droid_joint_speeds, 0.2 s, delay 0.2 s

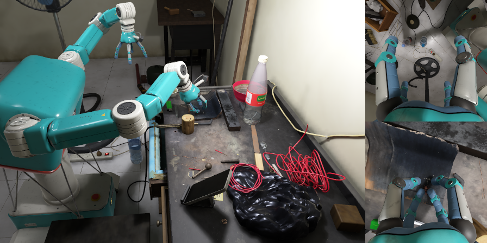R joints 115 27 -68 63 -108 79 2, 687 10 35, 46 13 -88, -41 -85 -34, 22, tips 0 -23 123, 23 0 123, 0 13 124, -13 0 124. L joints 113 97 -54 119 -57 110 -33, 392 341 146, 0 0 -100, 0 -100 0, 126, tips 0 73 123, 73 0 123, 0 -73 123, -73 0 123. Torso joints 84. Camera 528 -922 647, 8 81 -59, 100 -10 0

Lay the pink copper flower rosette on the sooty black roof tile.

[-0.03, -0.01, -0.02, 0.01, -0.02, -0.03, 0.02, 0.84, 0.000, 0.000, 0.000, 0.000, 0.000, 0.000, 0.000, 0.000, 0.000, 0.000, 0.000, 0.000, 0.00, 0.00, 0.00, 0.00, 0.00, 0.00, 0.00, 0.00, 0.000, 0.000, 0.000, 0.000, 0.000, 0.000, 0.000, 0.000, 0.000, 0.000, 0.000, 0.000, 0.000]
